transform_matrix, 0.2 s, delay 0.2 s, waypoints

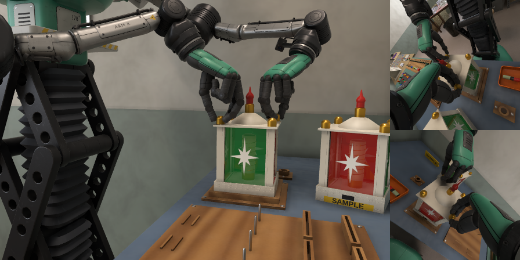R 370 26 975, 0 1 -100, 99 13 0, 11, tips 14 34 124, 24 60 125, 6 60 125, -10 41 56, -22 42 51. L 475 131 975, 1 0 -100, 70 72 1, 11, tips 16 -34 124, 24 -60 125, 5 -60 125, -10 -41 57, -22 -42 51. Base. Camera 523 -604 1028, -31 94 -13, 95 31 0
right matrix: -0.133 0.991 -0.005 0.370 0.991 0.133 0.009 0.026 0.010 -0.003 -1.000 0.975; gripper: 0.011; thumb: 0.014 0.034 0.124; index: 0.024 0.060 0.125; middle: 0.006 0.060 0.125; ring: -0.010 0.041 0.056; little: -0.022 0.042 0.051
left matrix: -0.717 0.698 0.007 0.475 0.698 0.717 0.002 0.131 -0.004 0.006 -1.000 0.975; gripper: 0.011; thumb: 0.016 -0.034 0.124; index: 0.024 -0.060 0.125; middle: 0.005 -0.060 0.125; ring: -0.010 -0.041 0.057; little: -0.022 -0.042 0.051
base: 0.000 0.000 0.000

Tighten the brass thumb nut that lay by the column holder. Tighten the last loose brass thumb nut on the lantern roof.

right matrix: -0.416 0.909 -0.030 0.370 0.909 0.417 0.015 0.026 0.026 -0.021 -0.999 0.974; gripper: 0.017; thumb: 0.014 0.031 0.124; index: 0.024 0.063 0.126; middle: 0.006 0.064 0.125; ring: -0.010 0.041 0.057; little: -0.021 0.041 0.051
left matrix: -0.889 0.457 0.030 0.475 0.456 0.889 -0.042 0.130 -0.046 -0.024 -0.999 0.975; gripper: 0.016; thumb: 0.016 -0.032 0.124; index: 0.024 -0.063 0.125; middle: 0.005 -0.063 0.125; ring: -0.010 -0.040 0.058; little: -0.022 -0.041 0.051
base: -0.001 -0.001 0.000
